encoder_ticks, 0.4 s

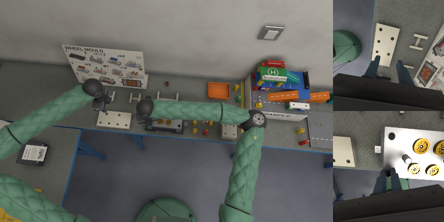R joints 93 22 -85 110 94 -94 -103, 645 87 96, 0 0 -100, 20 -98 0, 12. L joints 129 54 -123 111 -70 82 133, 710 309 170, 0 -1 -100, 99 -10 0, 42. Torso joints 490. Base. Camera 280 -7 1248, 35 0 -94, 0 -100 0
3103,2300,1079,3301,3119,974,873,12,3514,2663,649,3314,1253,2982,3566,42,490,0,0,2048

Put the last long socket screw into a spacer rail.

3102,2300,1071,3303,3115,982,1484,0,3510,2664,647,3317,1248,2977,3568,42,497,0,0,2048
